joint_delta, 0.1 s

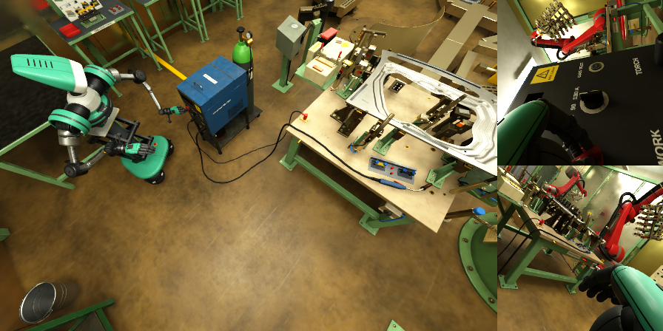R joints 2 51 9 135 36 -50 23, 524 -259 899, 48 10 -87, 85 18 50, 86, tips 15 -4 124, 21 97 125, 4 97 125, -12 98 121, -28 98 106. L joints 48 53 -95 87 -60 -77 79, 535 346 647, 67 69 -27, -72 54 -43, 5, tips 17 -36 124, 23 -57 126, 6 -55 125, -10 -42 56, -22 -41 51. Torso joints 173. Base. Camera 1338 -775 1976, -9 40 -91, 99 12 -4

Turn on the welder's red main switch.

R501500500500500499500500 L518524503548565550387495t500483494i499509496m499507496r500500500l500500500 B500500500
